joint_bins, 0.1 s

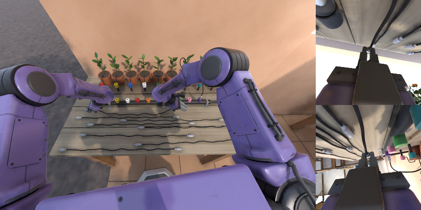R joints 117 -5 22 88 -34 -90 7, 483 -233 67, -11 -72 -68, 98 -18 3, 12. L joints 116 4 10 85 -57 -70 -18, 566 356 61, 11 72 -68, -99 13 -2, 12. Torso joints 772. Base. Camera 122 -11 657, 57 -9 -82, -15 -99 0

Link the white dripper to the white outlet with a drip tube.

139 133 133 129 134 127 130 0 137 133 134 130 136 126 126 0 128 128 128 128
